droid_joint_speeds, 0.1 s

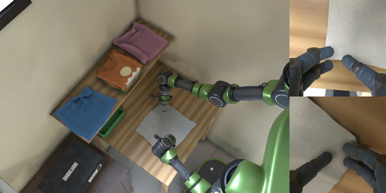R joints -2 33 39 34 -95 56, 599 -143 825, 0 0 -100, 53 -85 0, 15, tips 0 -17 145, 12 15 147, -12 15 146. L joints -12 -5 97 39 -84 101, 425 79 853, 0 0 -100, 1 -100 0, 12, tips 0 15 146, 12 -14 146, -12 -14 146. Torso joints 736. Base. Camera 204 497 2493, 29 -34 -90, -81 -58 -4

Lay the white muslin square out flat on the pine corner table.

[-0.02, 0.06, -0.16, 0.00, 0.10, -0.05, 0.88, 0.000, 0.000, 0.000, 0.000, 0.000, 0.000, 0.000, 0.000, 0.000, 0.00, 0.00, 0.00, 0.00, 0.00, 0.00, 0.91, 0.000, 0.000, 0.000, 0.000, 0.000, 0.000, 0.000, 0.000, 0.000, 0.000, 0.000, 0.000, 0.00]
